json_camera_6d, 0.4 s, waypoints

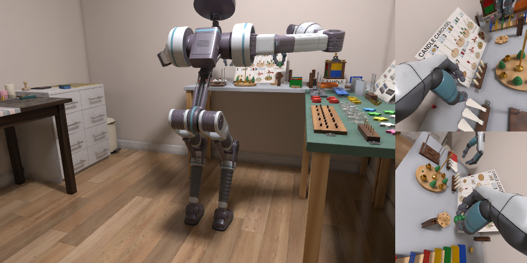R 627 -522 2123, 20 89 41, -71 -16 69, 13, tips 21 40 153, 34 74 155, 9 73 154. L 261 -567 2333, 2 97 25, -91 12 -40, 30, tips 21 -33 153, 34 -83 154, 9 -83 154. Base. Camera 1032, -2 -97 -26
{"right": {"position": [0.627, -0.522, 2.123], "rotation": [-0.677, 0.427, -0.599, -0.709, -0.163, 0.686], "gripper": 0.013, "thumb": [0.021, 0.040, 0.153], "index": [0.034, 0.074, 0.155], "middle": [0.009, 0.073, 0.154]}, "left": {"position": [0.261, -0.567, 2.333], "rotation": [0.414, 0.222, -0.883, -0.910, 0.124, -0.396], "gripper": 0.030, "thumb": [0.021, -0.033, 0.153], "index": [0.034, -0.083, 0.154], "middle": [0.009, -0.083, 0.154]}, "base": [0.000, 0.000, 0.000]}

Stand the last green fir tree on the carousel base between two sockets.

{"right": {"position": [0.464, -0.505, 2.079], "rotation": [-0.642, 0.396, -0.656, -0.755, -0.180, 0.630], "gripper": 0.000, "thumb": [0.022, 0.049, 0.150], "index": [0.032, 0.069, 0.153], "middle": [0.009, 0.070, 0.152]}, "left": {"position": [0.261, -0.567, 2.333], "rotation": [0.414, 0.222, -0.883, -0.910, 0.124, -0.396], "gripper": 0.030, "thumb": [0.021, -0.033, 0.153], "index": [0.034, -0.084, 0.155], "middle": [0.009, -0.084, 0.154]}, "base": [0.000, 0.000, 0.000]}
